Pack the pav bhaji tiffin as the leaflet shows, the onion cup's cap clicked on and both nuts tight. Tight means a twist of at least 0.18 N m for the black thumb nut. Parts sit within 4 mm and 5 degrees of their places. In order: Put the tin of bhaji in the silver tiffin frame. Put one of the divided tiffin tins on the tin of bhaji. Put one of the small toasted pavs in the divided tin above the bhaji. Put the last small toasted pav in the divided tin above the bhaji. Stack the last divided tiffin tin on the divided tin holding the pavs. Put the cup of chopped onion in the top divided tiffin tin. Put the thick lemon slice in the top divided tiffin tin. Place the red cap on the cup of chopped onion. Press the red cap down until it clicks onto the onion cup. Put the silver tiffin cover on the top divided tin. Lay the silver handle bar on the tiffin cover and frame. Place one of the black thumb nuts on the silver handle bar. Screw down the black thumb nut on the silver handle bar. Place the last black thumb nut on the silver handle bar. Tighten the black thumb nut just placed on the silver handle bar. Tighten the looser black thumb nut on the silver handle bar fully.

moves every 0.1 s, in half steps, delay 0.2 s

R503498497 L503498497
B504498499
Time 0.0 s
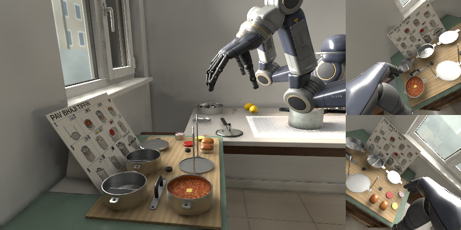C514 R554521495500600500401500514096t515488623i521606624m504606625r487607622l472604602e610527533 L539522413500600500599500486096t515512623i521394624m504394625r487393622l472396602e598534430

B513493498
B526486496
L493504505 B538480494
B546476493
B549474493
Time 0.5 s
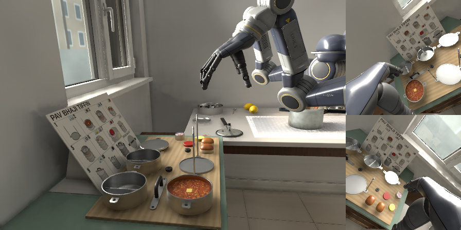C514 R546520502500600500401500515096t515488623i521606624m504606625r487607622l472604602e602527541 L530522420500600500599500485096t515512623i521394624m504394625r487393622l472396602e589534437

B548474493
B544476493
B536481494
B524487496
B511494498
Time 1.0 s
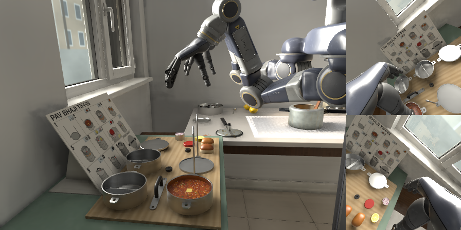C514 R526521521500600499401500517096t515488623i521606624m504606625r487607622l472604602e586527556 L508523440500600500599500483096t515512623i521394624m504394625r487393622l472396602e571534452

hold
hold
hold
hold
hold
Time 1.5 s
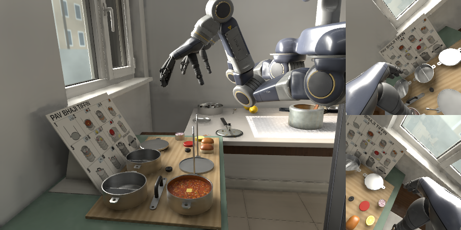C514 R524520523500600500402500517096t515488623i521606624m504606625r487607622l472604602e581527560 L506522442500600500598500482096t515512623i521394624m504394625r487393622l472396602e565534457

hold
hold
hold
hold
hold
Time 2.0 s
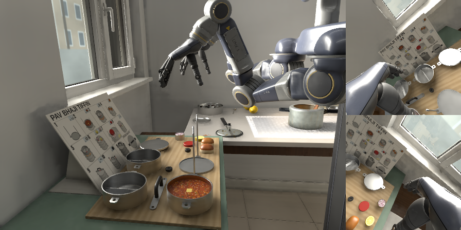C514 R523521524500600500402500518096t515488623i521606624m504606625r487607622l472604602e581527560 L505522443500600500598500482096t515512623i521394624m504394625r487393622l472396602e565534457

R501494498 L501494498
R501482498e500484500 L501482498e500484500
R503466497e500468500 L503468497e500468500
R503454497e498458499 L503456497e497458500
R503454497e496460499 L503454497e496458499
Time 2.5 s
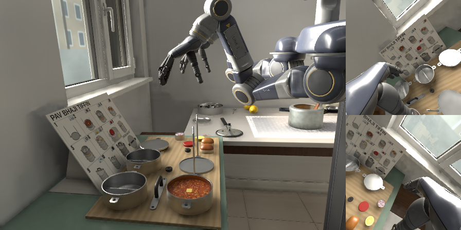C514 R523517524500600500402500518096t515488623i521606624m504606625r487607622l472604602e581523560 L505519443500600500598500482096t515512623i521394624m504394625r487393622l472396602e565530457

R503456497e498460499 L501456496e496458499
R503458497e500460500 L501460496e500460500
R503458497e500460500 L503460497e500460500
R503460497e500462500 L504460498e500462500
R503462497e500466500 L503462497e500464500
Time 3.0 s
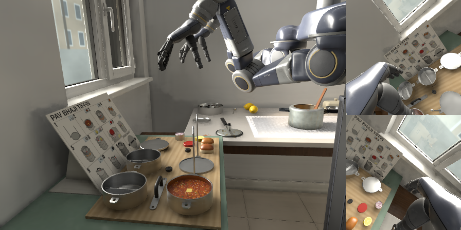C514 R523505524500600500402500518096t515488623i521606624m504606625r487607622l472604602e580512560 L505507443500600500598500482096t515512623i521394624m504394625r487393622l472396602e565519457

R501462498e500466500 L503464497e500464500
R500466497e500468500 L501466498e500466500
R501468496e500468500 L501466498e500468500
R503466497e500468500 L503466497e498468499
R503462497e500466500 L503464497e498466499
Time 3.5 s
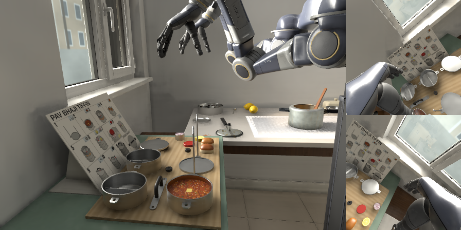C514 R523496524500600500402500518096t515488623i521606624m504606625r487607622l472604602e580502560 L505497443500600500598500482096t515512623i521394624m504394625r487393622l472396602e565509457

R503466497e500468500 L503466497e501466498
R503476497e504476501 L503476497e504476498
Le501490498
hold
hold
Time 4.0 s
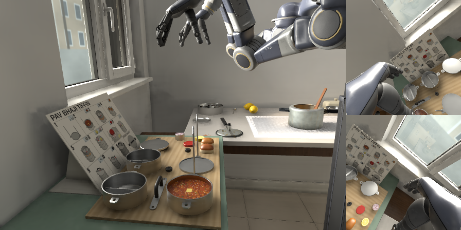C514 R523489524500600500402500518096t515488623i521606624m504606625r487607622l472604602e581495560 L505491443500600500598500482096t515512623i521394624m504394625r487393622l472396602e565502457

hold
hold
hold
L499496494
L495492493502498504500
L489486488504498508500e485502493
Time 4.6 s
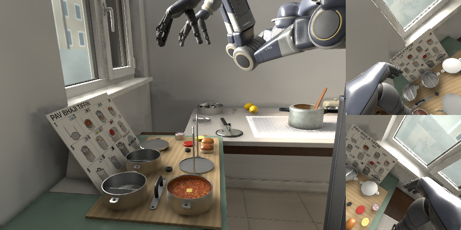C514 R523489524500600500402500518096t515488623i521606624m504606625r487607622l472604602e581495560 L505490443500600500598500482096t515512623i521394624m504394625r487393622l472396602e565502457

L483480483503496513500e474506487
L476474478505494517500e471506484
L473466476506494521500e461506478
L470460473507494523500e455508473
L468454469505494525500e451508468
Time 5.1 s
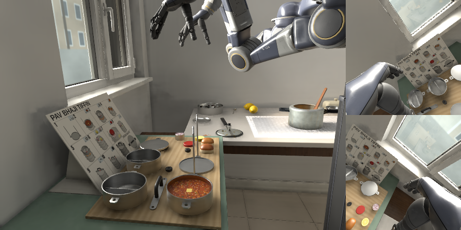C514 R523489524500600500402500518096t515488623i521606624m504606625r487607622l472604602e581495560 L499485440489599503598511486096t515512623i521394624m504394625r487393622l472396602e560503455

L468448466504494529500e446508461
R503498497 L469444462505496532500e443512456
L472442462503496534500e440514446
L475438464501498537500e441514439
L478440467498500537500e440516428
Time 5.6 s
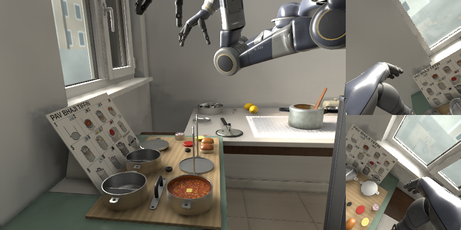C514 R523489524500600500402500518096t515488623i521606624m504606625r487607622l472604602e581495560 L488470431460592505591540492096t515512623i521394624m504394625r487393622l472396602e543505442

L484442469495502535500e441514421
L490450474492504532500e446514415
L492458481489506532500e452516407
L494468488487508528500e458516399
L498484493484512523500e466516393
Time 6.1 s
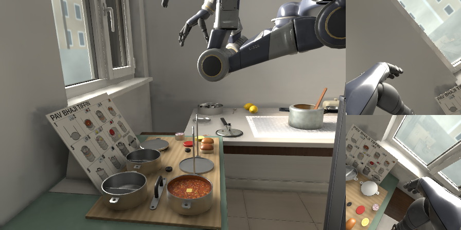C514 R523489524500600500402500518096t515488623i521606624m504606625r487607622l472604602e581495560 L483455424433574501574566486096t515512623i521394624m504394625r487393622l472396602e528509420

L501502498480514518500e474516386
L502520501478516511500e484516384
L500538503479518504500e495514385
L502556501480518496500e505514383
L506574499480518489500e515512383
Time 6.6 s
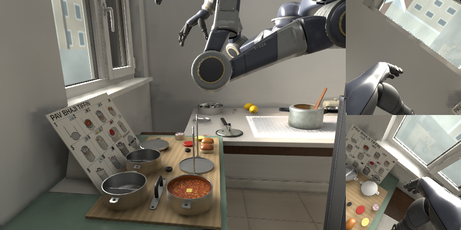C514 R523489524500600500402500518096t515488623i521606624m504606625r487607622l472604602e581495560 L482457424423564497561571464096t515512623i521394624m504394625r487393622l472396602e522513390

L508588494482518480500e524512388
L511598486485516475500e533510393
L518606478487512471500e542510398
L523608472491508470500e550508401
L526604465494506467500e553504409
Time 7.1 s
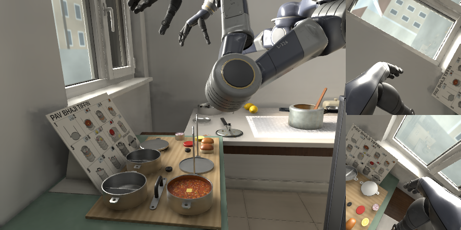C514 R523489524500600500402500518096t515488623i521606624m504606625r487607622l472604602e581495560 L484482422436577496565552445096t515512623i521394624m504394625r487393622l472396602e530516360

L528598459497502466500e557502417
L531592456498498467500e559502427
L537586455500494469500e561500434
L538580456501492470500e562498440
L538572459503492471500e560498448
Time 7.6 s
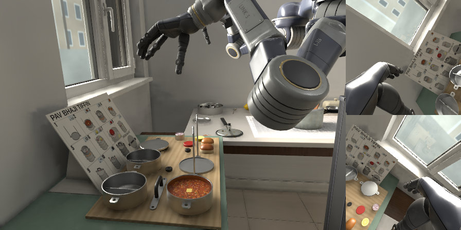C514 R523489524500600500402500518096t515488623i521606624m504606625r487607622l472604602e581495560 L492507412459591494576531443096t515512623i521394624m504394625r487393622l472396602e542516341

L540566460504492473500e558498457
L539558465505492475500e556498463
L538550469505490478500e550496471
L537544476506490479500e545496477
L535538479505492481500e539498480
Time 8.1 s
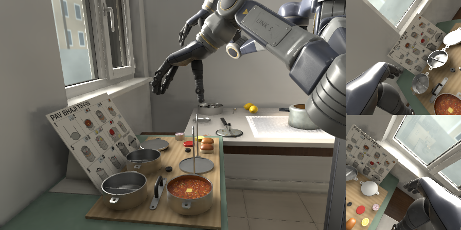C514 R523489524500600500402500518096t515488623i521606624m504606625r487607622l472604602e581495560 L503526402483598495586512450096t515512623i521394624m504394625r487393622l472396602e559516328

L530530483504494485500e533498485
L526522487504494488500e527498489
L520516491503496490500e519498492
L514510496502498494500e511498496
L507504498
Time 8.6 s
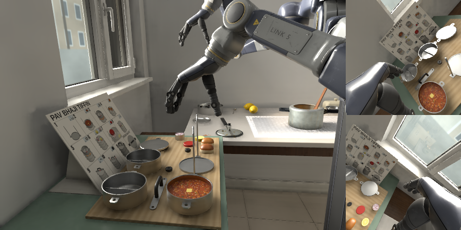C514 R523489524500600500402500518096t515488623i521606624m504606625r487607622l472604602e581495560 L512536397499600499590501457096t515512623i521394624m504394625r487393622l472396602e571516323

hold
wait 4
L504498498
hold
hold
hold
